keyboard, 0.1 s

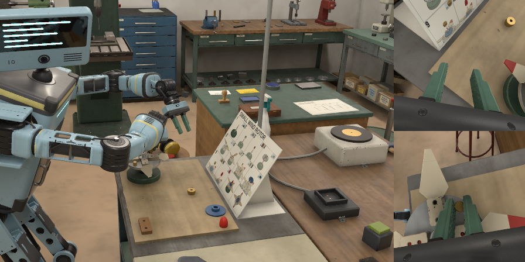R -168 810 1751, -14 80 58, 97 -1 25, 13. L -34 767 1854, 41 77 -48, -76 0 -65, 35. Base. Camera 933, 1 38 92, 100 -3 0

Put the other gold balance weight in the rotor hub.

R> f2 x13
